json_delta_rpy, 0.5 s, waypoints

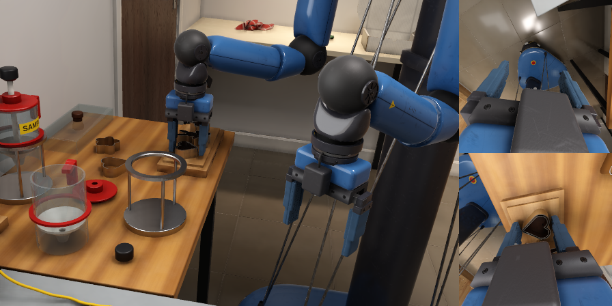R 404 -150 48, 0 0 -100, 86 -50 0, 57. L 339 296 110, 0 0 -100, 42 -91 0, 94. Base. Camera 715 796 507, -36 -83 -42, -93 37 8

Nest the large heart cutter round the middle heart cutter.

{"right": {"position": {"x": 28.0, "y": -1.5, "z": 23.8}, "rotation": {"roll": -0.2, "pitch": 0.1, "yaw": 5.4}, "grip": 0.77}, "left": {"position": {"x": 0.0, "y": 0.0, "z": 0.1}}, "base": {"forward": 0.1, "left": 0.1, "turn_left": 0.0}}
